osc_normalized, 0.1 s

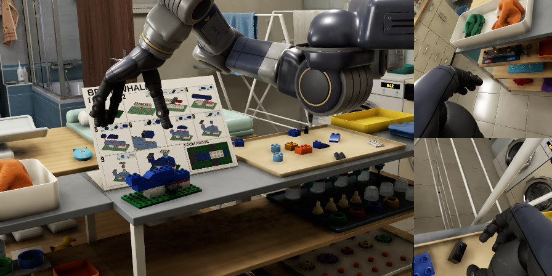R 333 -790 66, 0 0 -100, 19 -98 0, 22, tips 15 21 124, 15 72 126, 6 44 74, -10 40 66, -21 39 60. L 400 332 292, 0 0 -100, -100 0 0, 96, tips 15 12 123, 21 -106 124, 4 -106 125, -13 -107 122, -28 -104 102. Base. Camera -71 1100 487, 39 -89 -25, -92 -39 -3

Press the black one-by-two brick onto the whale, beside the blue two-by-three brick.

[0.043, 0.005, -0.041, 0.000, 0.000, 0.000, 0.54, 0.000, 0.000, 0.000, 0.000, 0.000, 0.000, 0.000, 0.000, 0.000, 0.000, 0.000, 0.000, 0.000, 0.000, 0.000, 0.000, 0.000, 0.000, 0.000, 0.000, 0.000, -1.00, 0.000, 0.000, 0.000, 0.000, 0.000, 0.000, 0.000, 0.000, 0.000, 0.000, 0.000, 0.000, 0.000, 0.000, 0.000, 0.000, 0.000, 0.000]
